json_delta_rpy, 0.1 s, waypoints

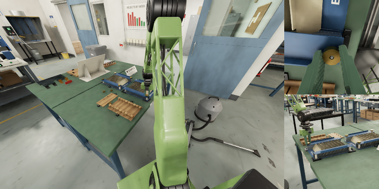R 667 -217 51, 0 0 -100, -59 -81 0, 25. Base. Camera 18 156 628, 72 -35 -60, -44 -90 0

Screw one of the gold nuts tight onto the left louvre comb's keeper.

{"arm": {"position": {"x": -1.3, "y": 1.0, "z": 0.0}, "rotation": {"roll": 0.0, "pitch": 0.0, "yaw": -6.4}, "grip": 0.00}, "base": {"forward": 0.2, "left": -0.2, "turn_left": 0.0}}
